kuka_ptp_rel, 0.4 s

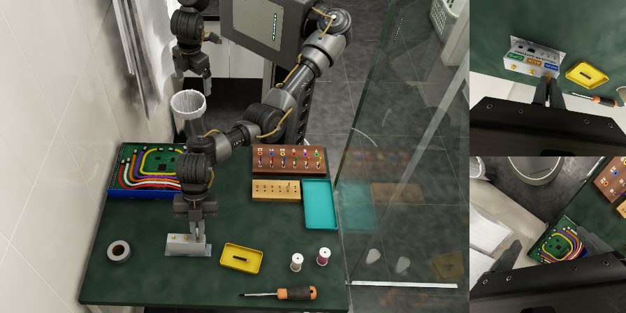R joints 142 -8 -129 101 -34 43 -158, 457 12 235, 0 0 -100, 0 100 0, 110. L joints 66 4 -19 42 39 -93 12, 778 332 92, 28 26 -92, -68 73 -1, 8. Torso joints 655. Camera 1111 763 1077, -47 -42 -77, -66 75 0

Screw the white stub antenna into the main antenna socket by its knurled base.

R: PTP_REL {A1 -0.10, A2 -0.10, A3 -0.07, A4 -0.22, A5 0.00, A6 0.10, A7 -0.09}
L: PTP_REL {A1 -5.01, A2 0.15, A3 14.59, A4 10.47, A5 -14.24, A6 -0.10, A7 -21.56}
L: GRIP(0.1)
